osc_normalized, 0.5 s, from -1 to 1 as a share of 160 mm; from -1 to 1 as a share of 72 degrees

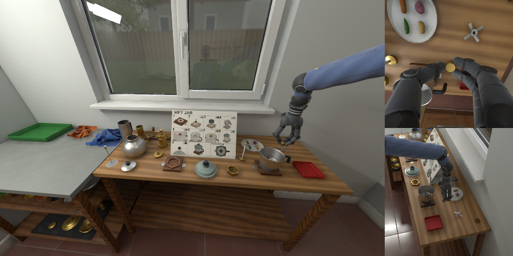R 675 -670 124, -1 1 -100, -24 -97 -1, 15, tips 0 -19 176, 15 18 177, -15 19 177. Base. Camera 144 -23 577, 86 -15 -49, -17 -98 0

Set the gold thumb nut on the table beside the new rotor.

[0.012, -0.032, -0.487, -0.004, 0.001, -0.016, 1.00, 0.000, 0.000, 0.000, 0.000, 0.000, 0.000, 0.000, 0.000, 0.000, 0.000, 0.000, 0.000]
